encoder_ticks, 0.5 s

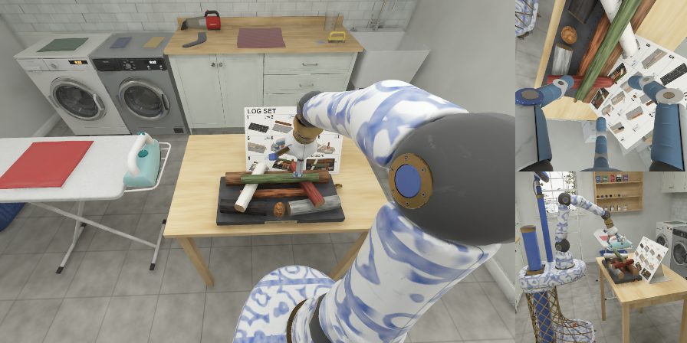R joints 32 4 36 117 -5 39 6, 501 14 273, 35 1 -94, 94 -1 35, 89, tips 0 -53 147, 45 26 147, -45 26 146. Torso joints 567. Base. Head -2 49. Camera 18 148 769, 66 -3 -75, -4 -100 0
2416,2097,2455,3379,1993,2496,2122,89,0,-53,147,45,26,147,-45,26,146,567,0,0,2048,2021,2602

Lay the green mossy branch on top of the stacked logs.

done
